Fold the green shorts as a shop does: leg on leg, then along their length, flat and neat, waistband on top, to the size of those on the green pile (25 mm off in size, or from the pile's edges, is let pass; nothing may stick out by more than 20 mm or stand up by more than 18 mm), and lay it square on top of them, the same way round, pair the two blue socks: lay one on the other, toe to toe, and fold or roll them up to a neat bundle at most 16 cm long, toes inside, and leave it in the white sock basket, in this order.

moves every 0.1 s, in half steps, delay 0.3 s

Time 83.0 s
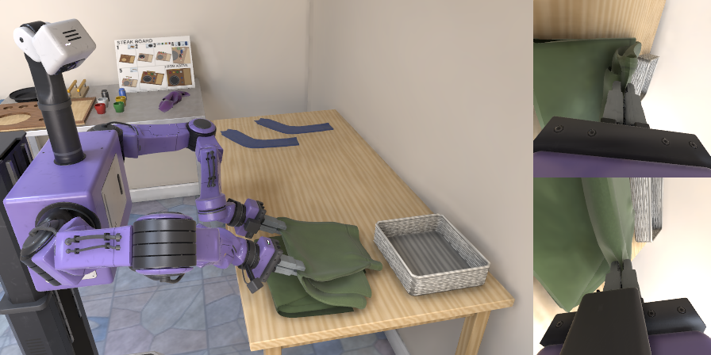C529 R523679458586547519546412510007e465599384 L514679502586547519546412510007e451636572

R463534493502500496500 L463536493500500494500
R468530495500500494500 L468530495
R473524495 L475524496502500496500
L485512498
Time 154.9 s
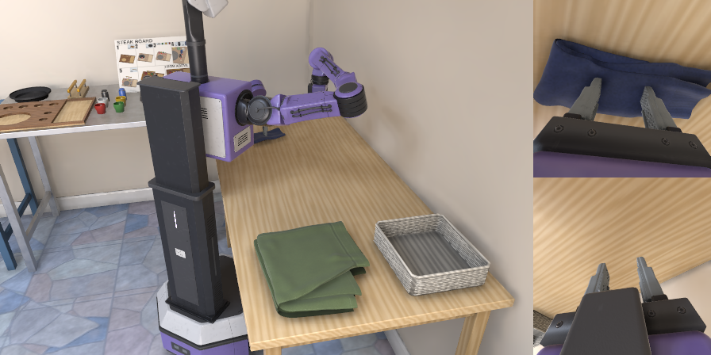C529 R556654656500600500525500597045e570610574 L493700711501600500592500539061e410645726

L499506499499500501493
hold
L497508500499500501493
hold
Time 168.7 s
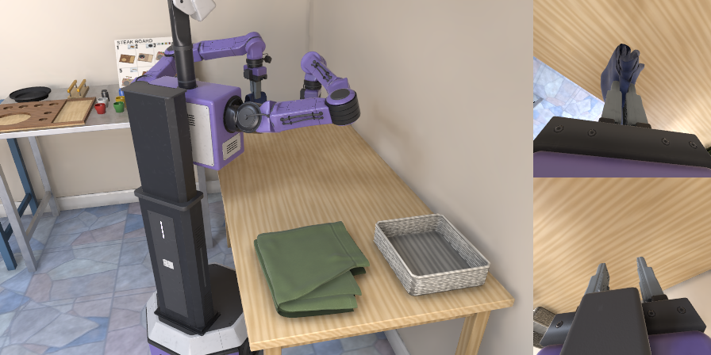C529 R547654641500600500525500597045e561610559 L493645690500600500565500424010e412606708

B489500500
B489500500
B489500500
B489500500
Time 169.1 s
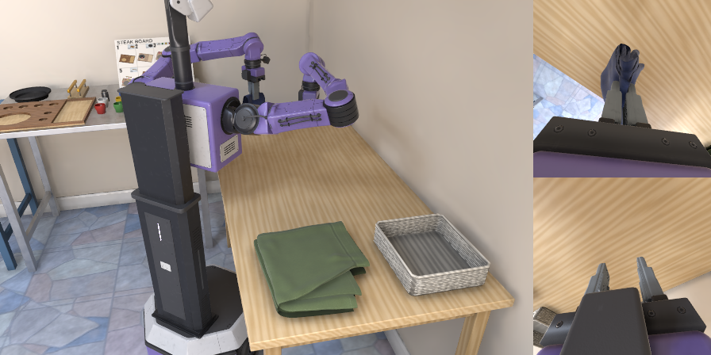C529 R545654637500600500525500597045e559610556 L491645686500600500565500424010e410605704

B489500500
B490500500
B491500500
B492500500
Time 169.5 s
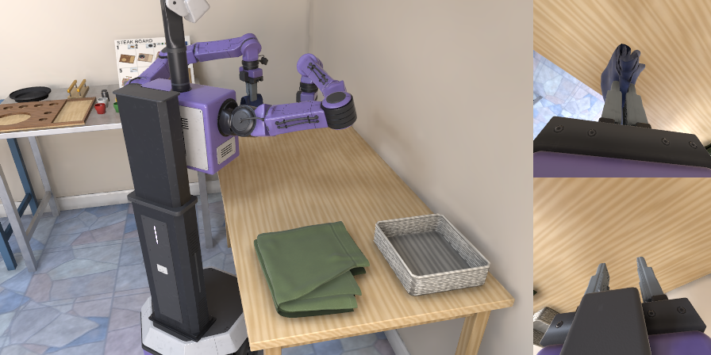C529 R543654633500600500525500597045e557610552 L489645682500600500565500424010e408605700

B493500500
B494500500
hold
B498500500
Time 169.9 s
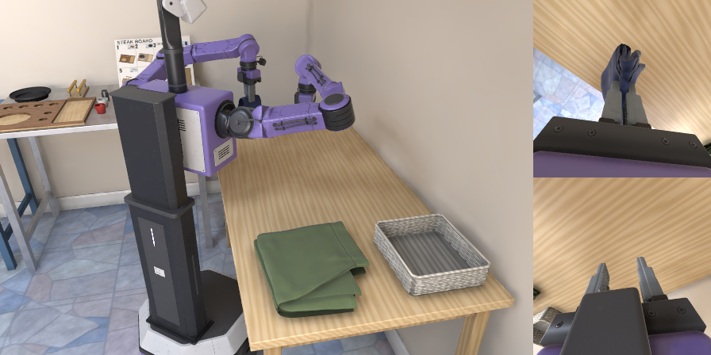C529 R541654630500600500525500597045e555610549 L487645679500600500565500424010e406605697

hold
B497500500
B495500500
B493500500
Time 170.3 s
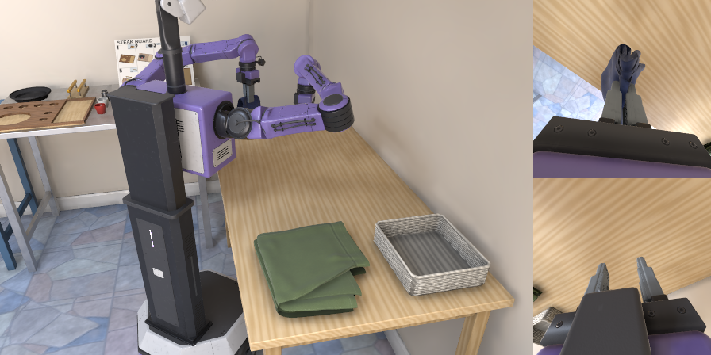C529 R541654629500600500525500597045e554610547 L486645678500600500565500424010e406605696

B491500500
B490500500
B490500500
B492500500
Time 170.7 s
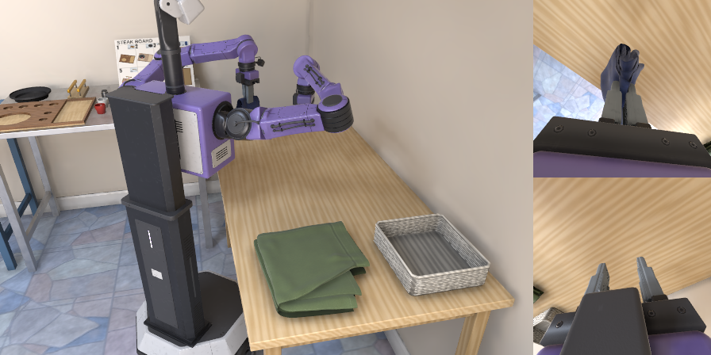C529 R540654627500600500525500597045e553610546 L485645676500600500565500424010e405605694

B495500500
hold
B499500498
B500500493
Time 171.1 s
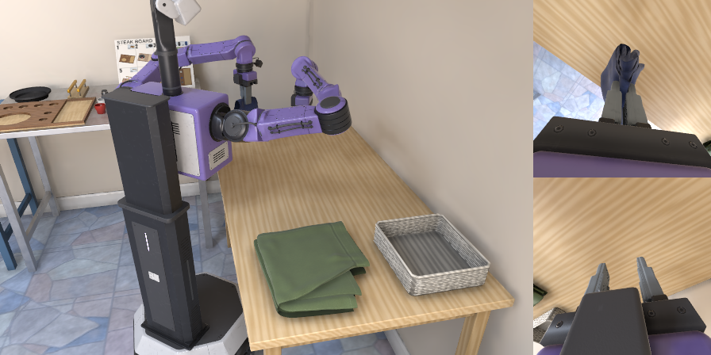C529 R538654624500600500525500597045e552610542 L483645673500600500565500424010e403605691

L500500500 B500500486
B500500479
B500500474
B500500468
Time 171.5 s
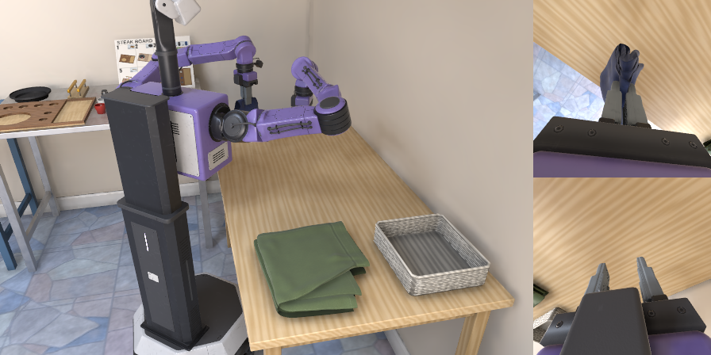C529 R538654623500600500526500597045e551610541 L484645672500600500564500423010e403605690

B500500462
R500500497 B500500456
L500500497 B500500451
B500500446
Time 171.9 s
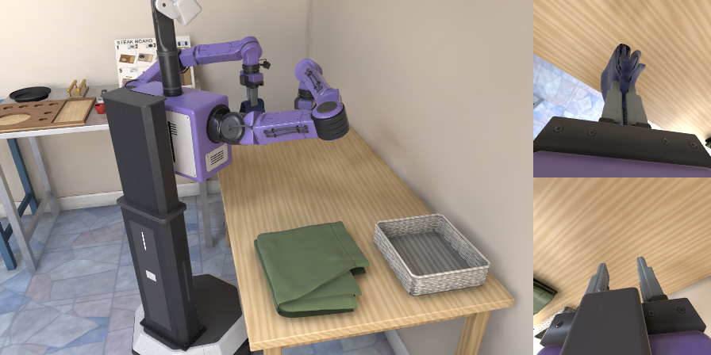C529 R541654614500600500533500594045e548610532 L491645667500600500558500418010e411605692

L501500499 B500500441
B500500436
B500500431
B500500427
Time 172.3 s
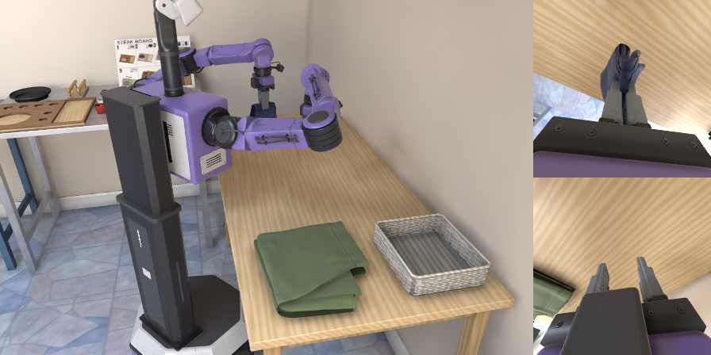C529 R545654596500600500546500589045e541610516 L503646656500600500546500411010e426606692

B500500424
B500500421
L499498499 B500500417
B500500414
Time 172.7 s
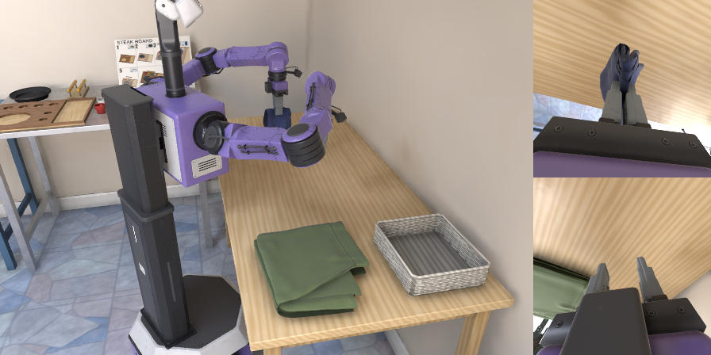C529 R545654572500600500563500578045e526610494 L516646639500600500528500404010e447606689

R499500499 B500500412
L499500499 B500500410
B500500409
B500500407
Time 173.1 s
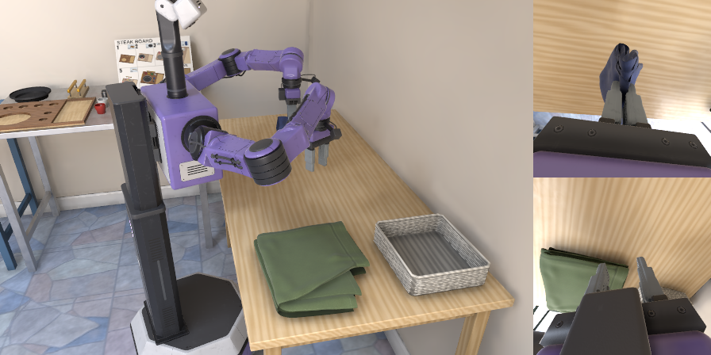C529 R540654544500600500579500561045e504610473 L527645616500600500505500400010e471605680

B500500407
B500500406
B500500407
B500500407
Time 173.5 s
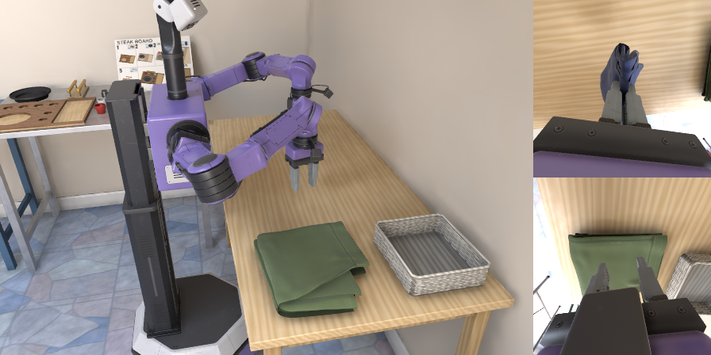C529 R527654515500600500592500539045e475611456 L533646588500600500479500402009e495605665

B500500409
B500500410
L500498500500502500497 B500500412
L500500500500502500497 B500500414
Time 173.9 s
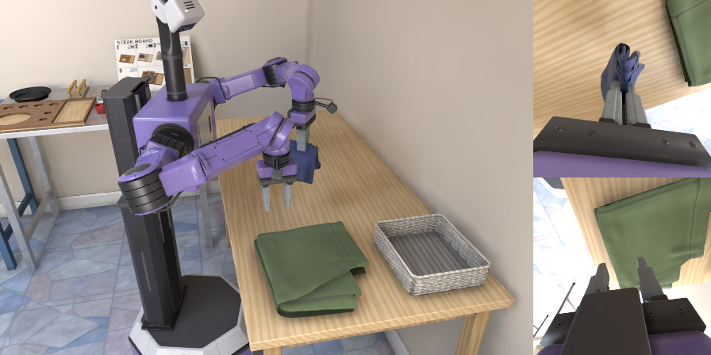C529 R507654490500600500599500514045e441611446 L531646559500600500455500411009e514605643

L500500500500502500497 B500500417
L499500501500500500497 B500500421
L500500503499500501497 B500500424
L500498503499500501497 B500500428
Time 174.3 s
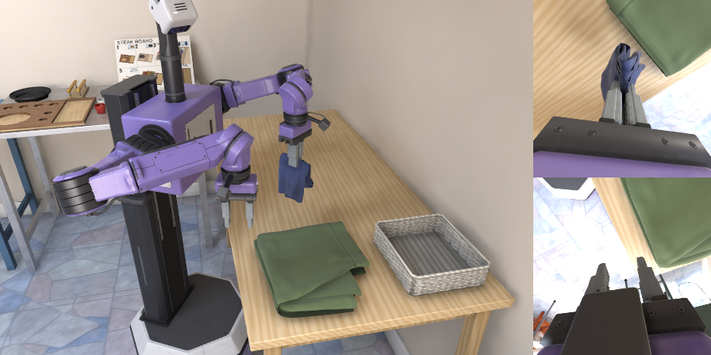C529 R482654472500600500599500490045e407611446 L523645533500600500434500425009e527605618

L501500501500500500497 B500500432
L500498500500500500497 B500500437
L500500500500500500497 B500500441
L501500501500502500497 B500500446
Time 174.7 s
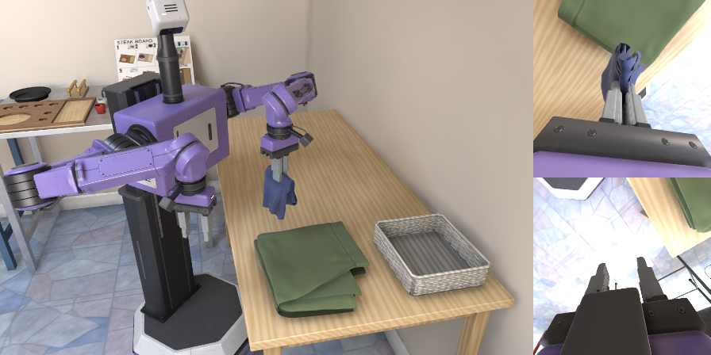C529 R458654462500600500595500469045e379611452 L511645513500600500420499440009e533606595

R501498501 L501500501500502500497 B500500452
L501500501499502499497 B500500458
R503498500 L501498501500500500497 B500500463
L501500501500500500497 B500500469
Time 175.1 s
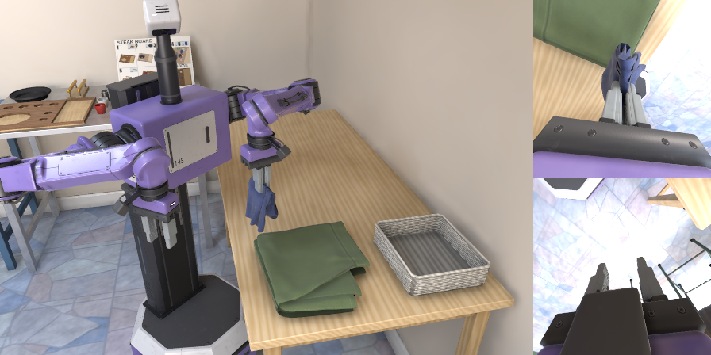C529 R439654457500600500589500454045e358611461 L499646499500600500411500454009e534606576

L501498501500500500497 B500500475
L501500501500500500497 B500500481
R501500501 L501500501500500500497 B500500487
L501500501 B500500494
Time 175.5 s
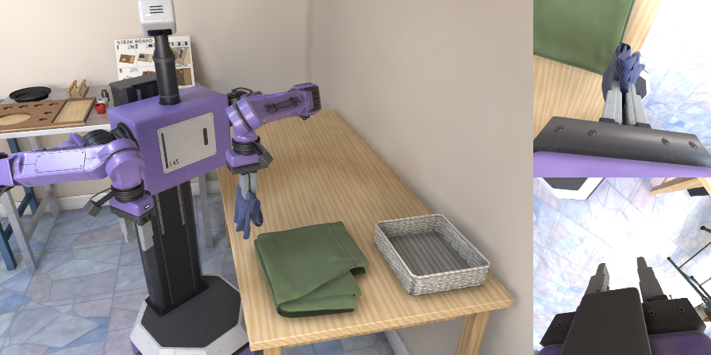C529 R427654456500600500584500446045e346610469 L491645492500600500407500463009e533605564

R503500500 L501500501
R503500500 B501500500
B503500500
L500500500499500501497 B505500500
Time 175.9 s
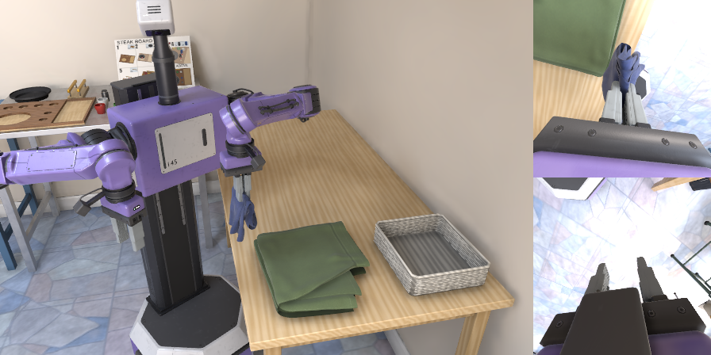C529 R423654456500600500582500443045e341610472 L488645490500600500406500465009e532605560

B506500500
B507500500
L501500501500502500500 B508500500
B509500501
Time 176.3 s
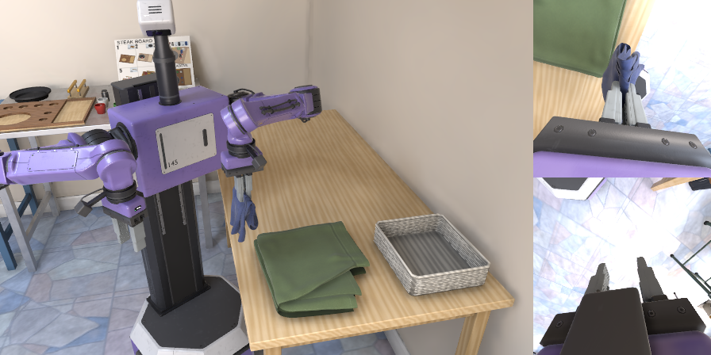C529 R424654455500600500582500443045e342610471 L489645489500600500406500465009e533605559

B510500500
B511500500
B511500500
B511500500
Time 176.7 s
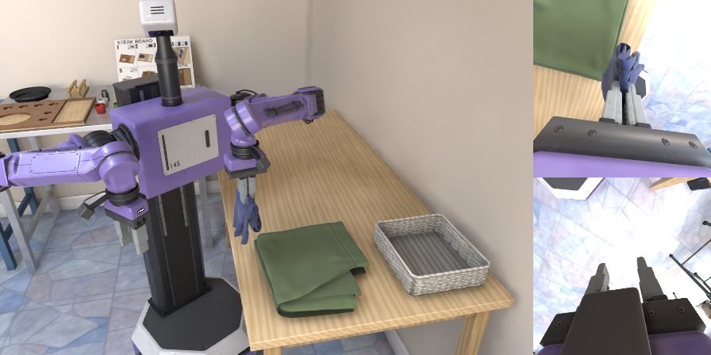C529 R426654453500600500582500443045e344610469 L491646487500600500406499466009e535606557

B511500500
B511500500
B511500500
B511500500
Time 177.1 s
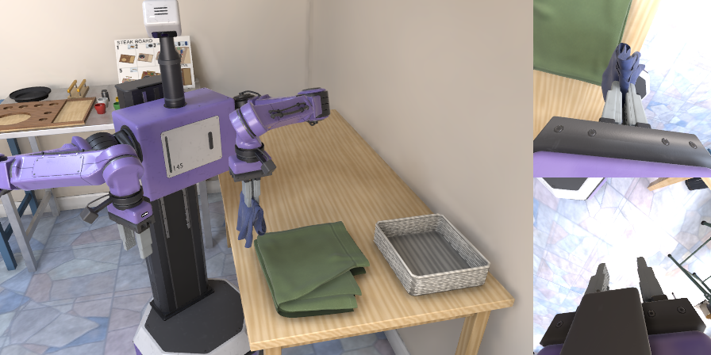C529 R429654449500600500582500443045e347610465 L494646483500600500406499466009e538606554

B510500500
B508500500
B507500500
L499498501 B506500500
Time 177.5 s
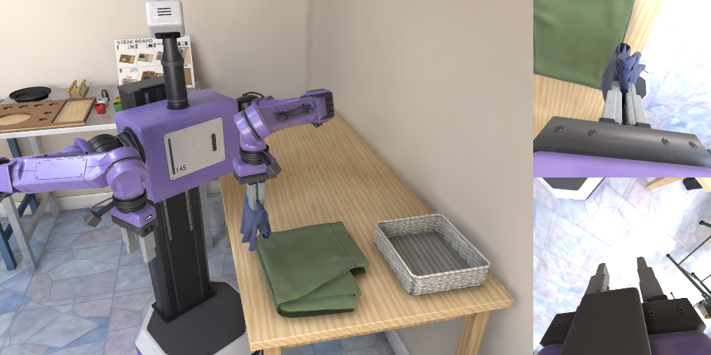C529 R432654446500600500582500443045e350610462 L497646480500600500406499466009e541606550

B505500500
B504500500
hold
hold
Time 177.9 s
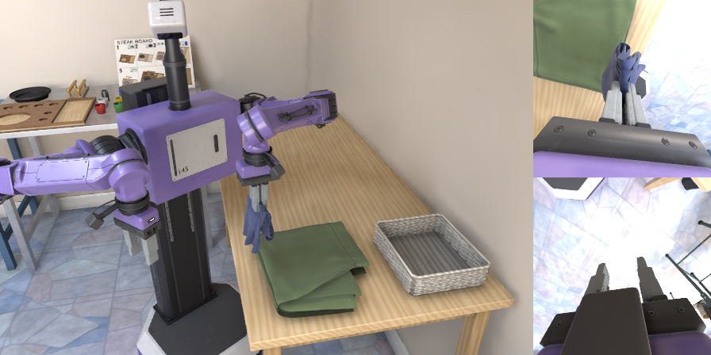C529 R434654444500600500582500443045e352610460 L499646478500600500406499466009e543606548

B501500500
B503500500
B504500500
B506500500
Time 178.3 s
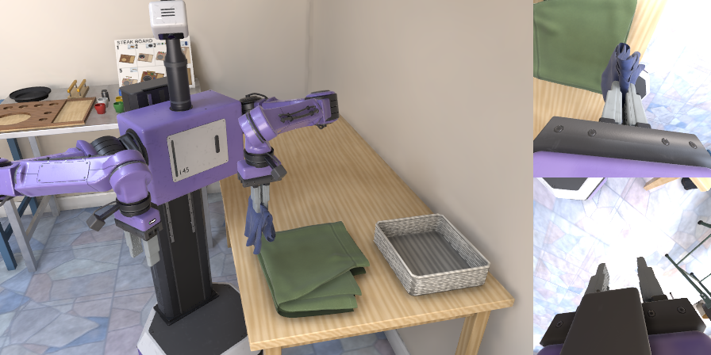C529 R434654443500600500582500443045e353610459 L499646477500600500406499466009e544606547

B507500500
B509500500
B509500500
B510500500
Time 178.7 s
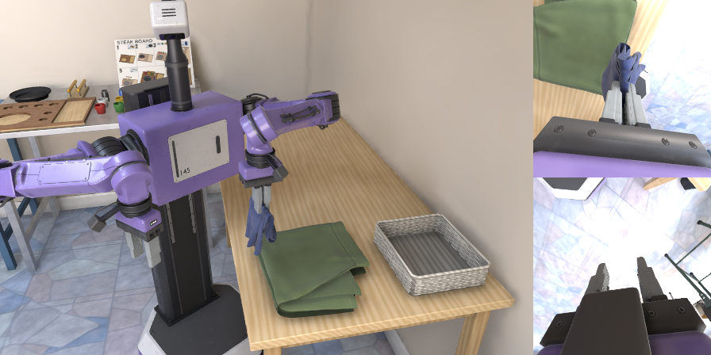C529 R435654442500600500582500443045e353610458 L500645476500600500406500466009e545606546

B511500500
B511500500
B511500500
B511500500
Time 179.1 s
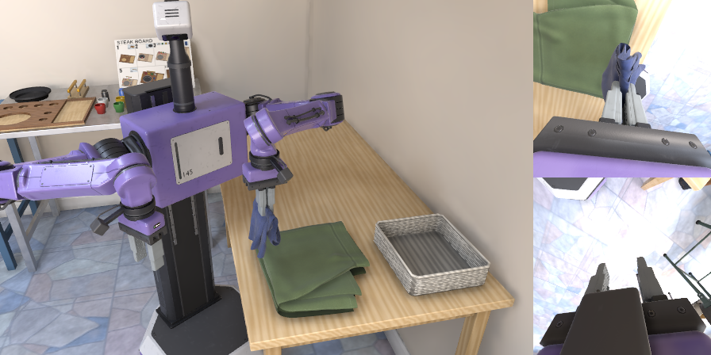C529 R438654439500600500582500443045e356610455 L503645473500600500406499466009e547606543

B511500500
B510500500
B509500500
B508500500
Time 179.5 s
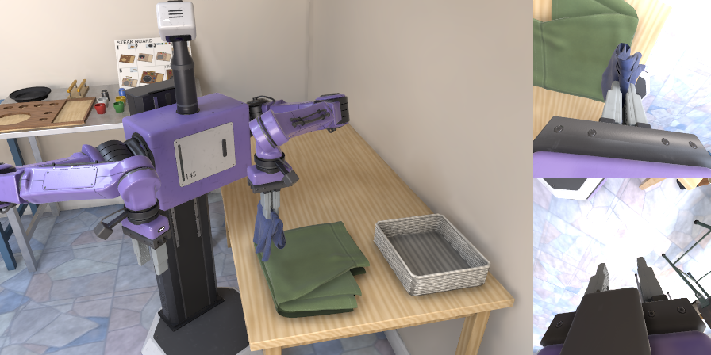C529 R441654435500600500582500443045e359610451 L506645470500600500406499466009e550606540

B506500500
B505500500
hold
hold
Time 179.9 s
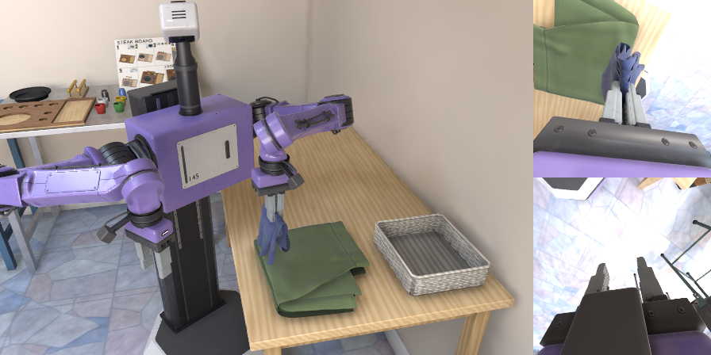C529 R443654433500600500582500443045e361610449 L508645467500600500406499466009e552606537

B502500500
B504500500
B507500500
B508500500
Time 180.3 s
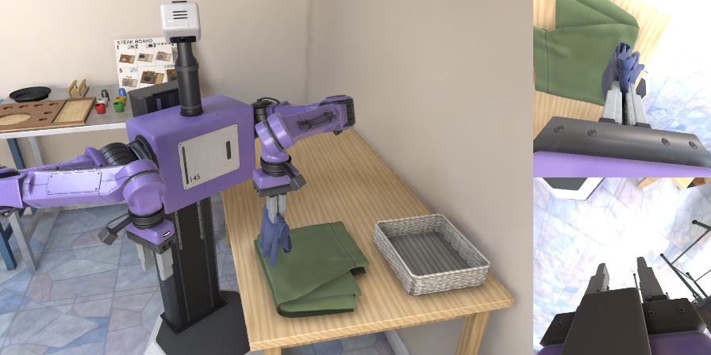C529 R444654432500600500582500443045e362610448 L509646466500600500406499466009e553606536

B507500500
B504500500
hold
hold
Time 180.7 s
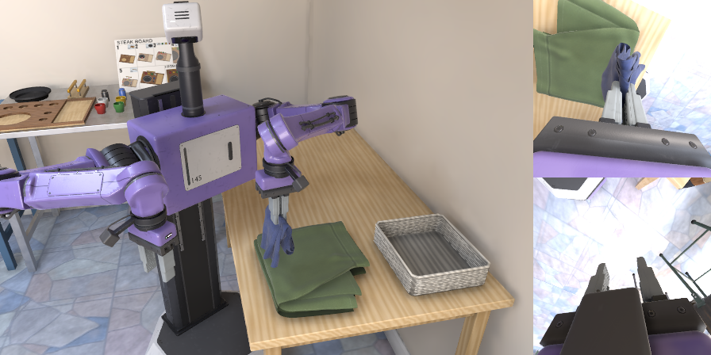C529 R445654430500600500582500443045e363610446 L510646464500600500406499466009e555606534

hold
hold
hold
hold
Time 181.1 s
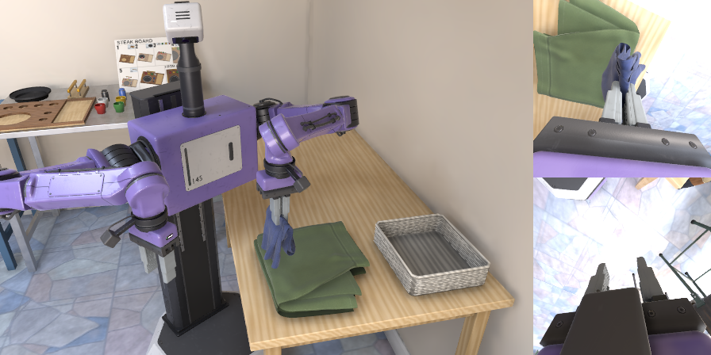C529 R446654430500600500582500443045e364610445 L511645464500600500406499466009e555606533

hold
hold
hold
hold
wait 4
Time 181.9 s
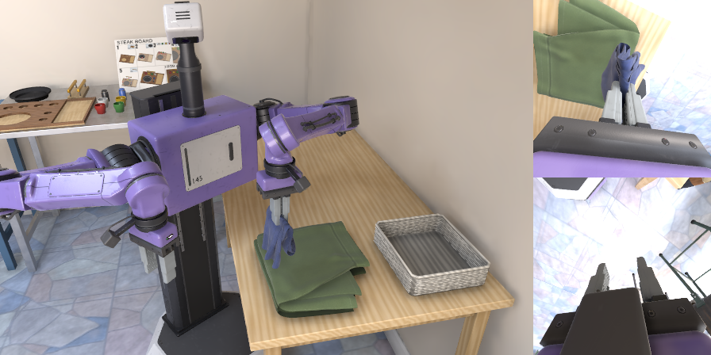C529 R446654429500600500582500443045e364610445 L511645464500600500406499466009e555606533

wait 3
L513500502500506500500
L527500505500514497500
L548500507500524494500
L562500511500532494500
L572498510500538494500
L576500511502540493500
L575500510500540492497
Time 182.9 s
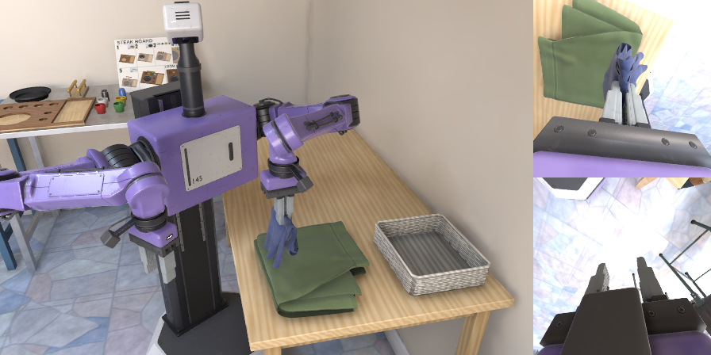C529 R446654429500600500582500443045e364610445 L514646464501600500404501471009e556605535

L575500510500540492500
L575500510500540492500
L577500510500538492500
L577500510500538492497
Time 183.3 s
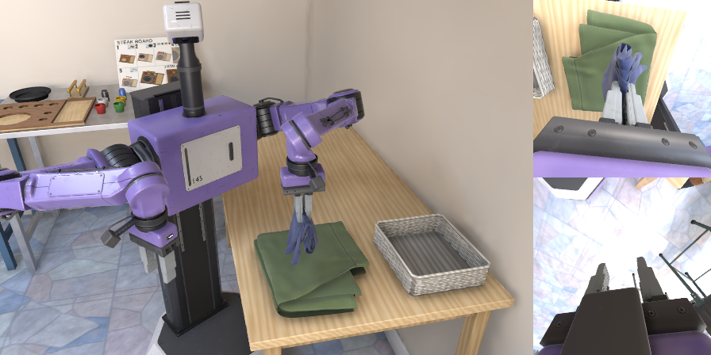C529 R446654429500600500582500443045e364610445 L526646466504600500400504493009e560603541

L576500508499538493500
L575500507497540491500
L575500507496540493500
L575500507495538491500
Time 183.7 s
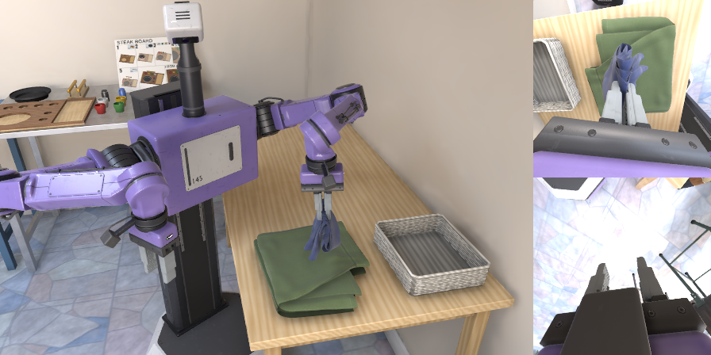C529 R446654429500600500582500443045e364610445 L539646468509600498401509515009e563601547

L575500507495538491500
L573500506493538490500
L575500504493538490500
L575500504495538491500
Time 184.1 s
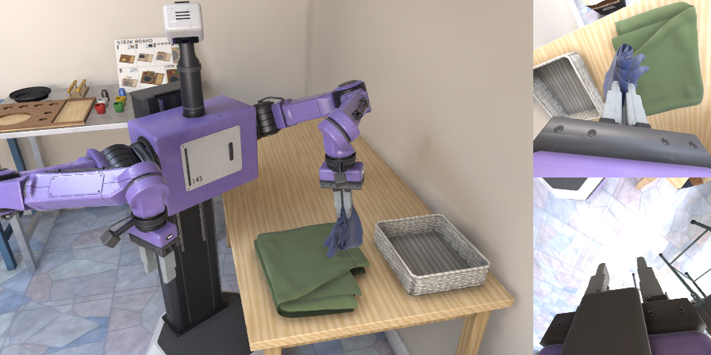C529 R446654429500600500582500443045e364610445 L551646469512599494408513536009e566601553

L573502503493538493500
L575502501493538493497
L576504503492538491500
L578502504493538490500
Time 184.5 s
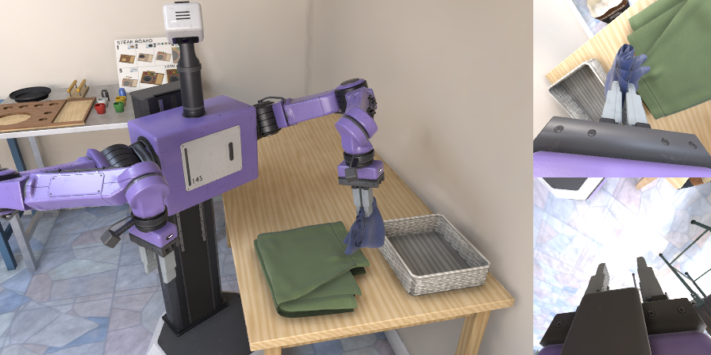C529 R446654429500600500582500443045e364610445 L564646470515598488419519555009e568602559

L578502504493538490500
L578502504495538491500
L579504503492538491500
L581506504490538493500
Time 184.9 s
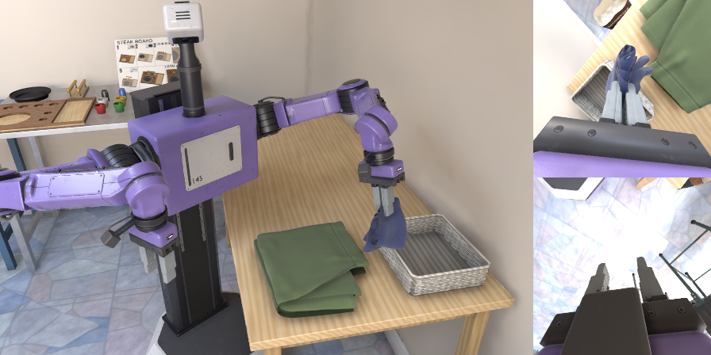C529 R446654429500600500582500443045e364610445 L577646471516597480433525570009e571604565

L583512504485536492500
L586518507483534494500e514540530
L588524506482534492500e513542532
L589532507482534492500
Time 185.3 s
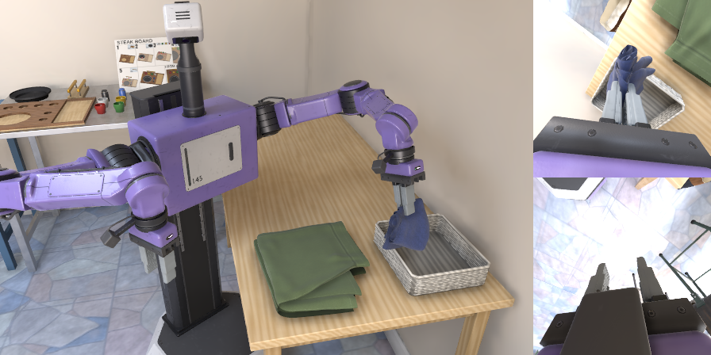C529 R446654429500600500582500443045e364610445 L590647472516595473451531582009e572607569

L588534506482534492500
L576532506483528494500
L559526505487522495500
L535514503493514496497
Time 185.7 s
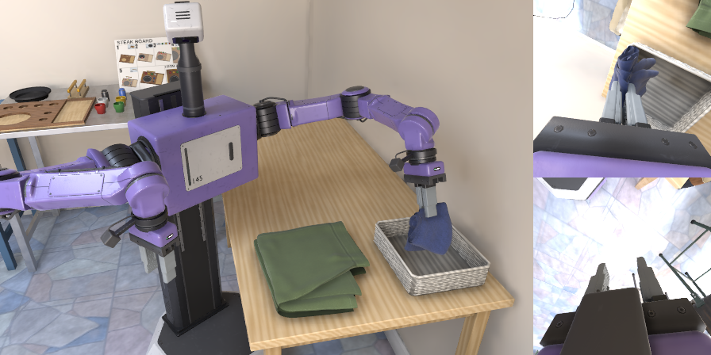C529 R446654429500600500582500443045e364610445 L604651473513591461470541586009e574613574

hold
L503500500
hold
hold
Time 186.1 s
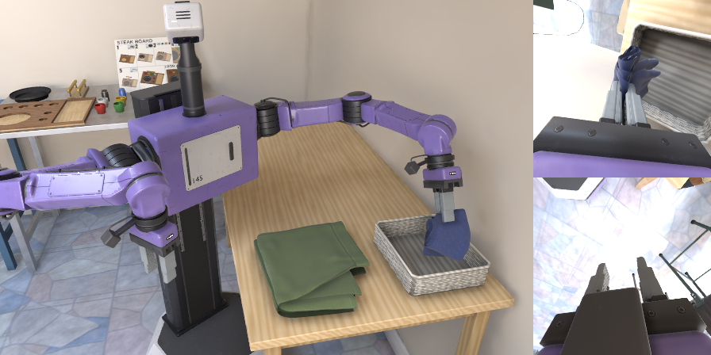C529 R446654429500600500582500443045e364610445 L615656474509588453483548586009e575617575

hold
hold
hold
hold
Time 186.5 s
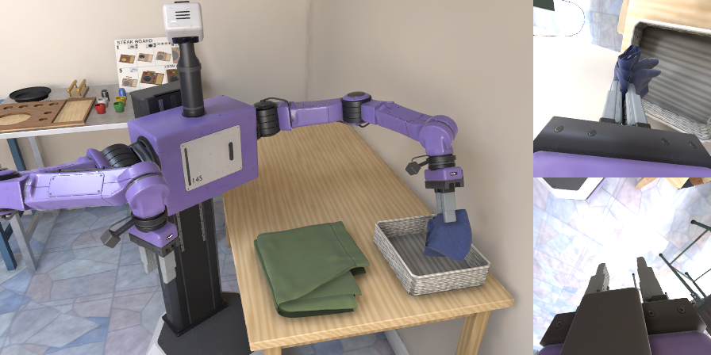C529 R446654429500600500582500443045e364610445 L616656474509588453484548586009e575617575

L500500500
hold
hold
hold
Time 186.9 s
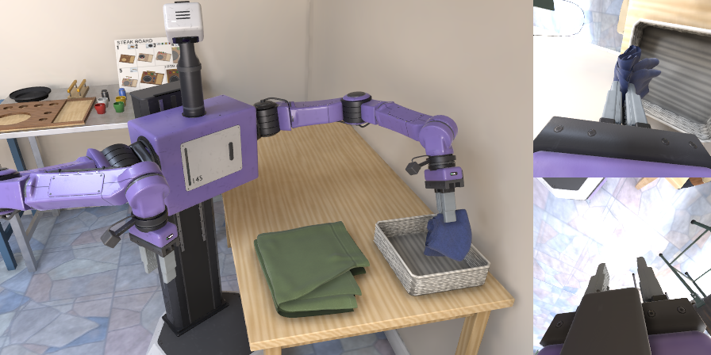C529 R446654429500600500582500443045e364610445 L616656474509588453484548586009e575617575

hold
hold
L503500503500496500500
L505500506499490501500
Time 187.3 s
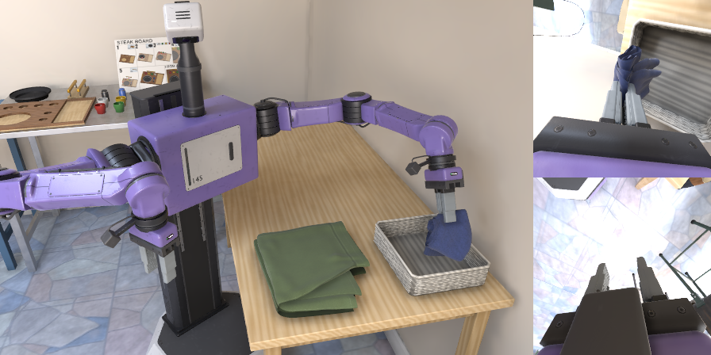C529 R446654429500600500582500443045e364610445 L616656474509588453484548586009e575617575

L512502510499482501500
L515504513500474500500
L516508515500470500500
L518512516500468500500
L516514515499470499500
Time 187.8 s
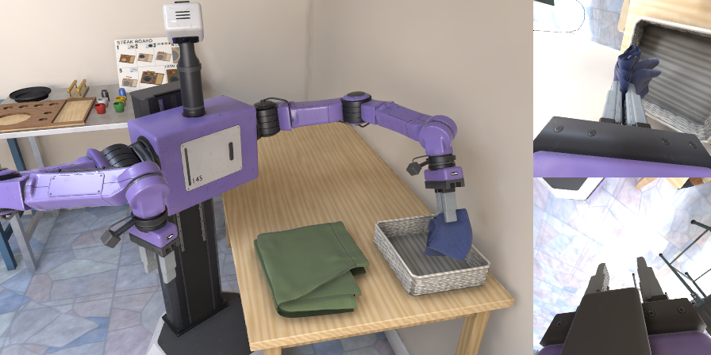C529 R446654429500600500582500443045e364610445 L617656475511587453480549585009e575617576

L518516513499470499500
L518518513500468500500
L519520512500468500500
L519524512500468500500
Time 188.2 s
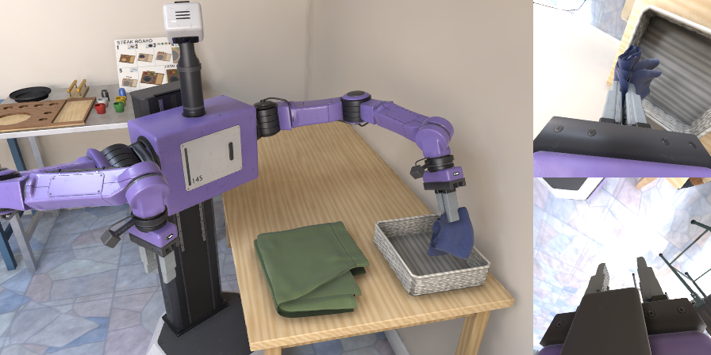C529 R446654429500600500582500443045e364610445 L619658477519587455465548580009e575618578

L521526511500468500500
L519532509500468500500
L515534508500470500500
L508540506500478500500
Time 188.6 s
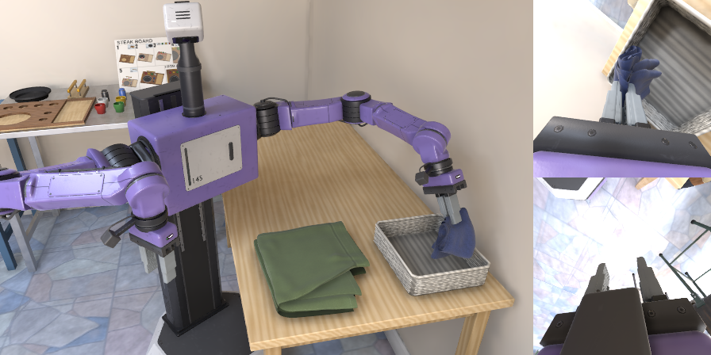C529 R446654429500600500582500443045e364610445 L623661479527587460451549572009e575618579

L501542507499486499500
L494540511
L488532514
L479522522
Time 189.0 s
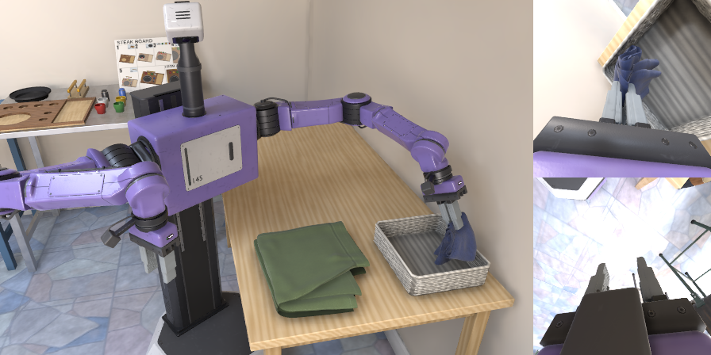C529 R446654429500600500582500443045e364610445 L625667481533587465439548563009e575619578

L472516529497500500500
L466512534
L466510534496500498500
L466510534
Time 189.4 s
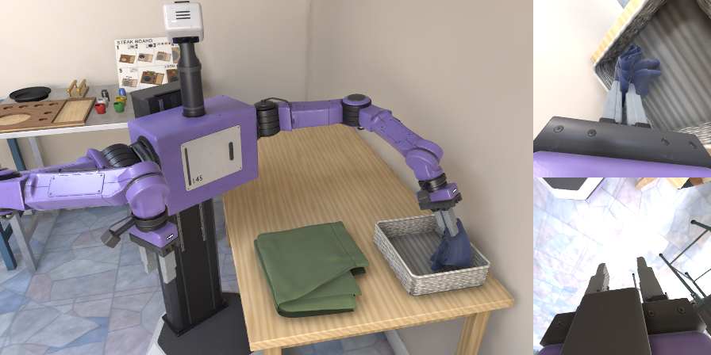C529 R446654429500600500582500443045e364610445 L624673483535587466438549561009e576621580

L468514533499500499500
L469514531
L471518530
L472520529
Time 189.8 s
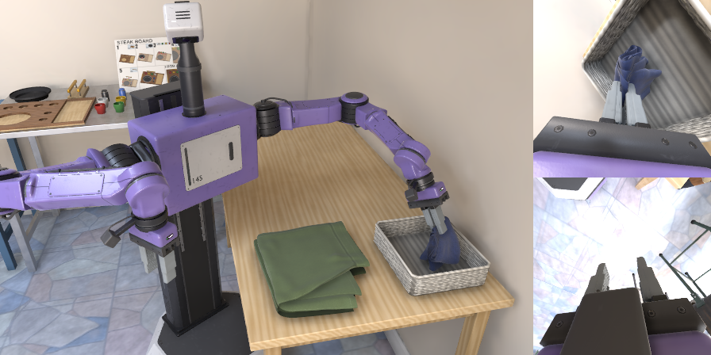C529 R446654429500600500582500443045e364610445 L618674488536586464439551560009e575622588

L474524527
L475528526
L475530526501500501500e496518523
L476534525e495516521
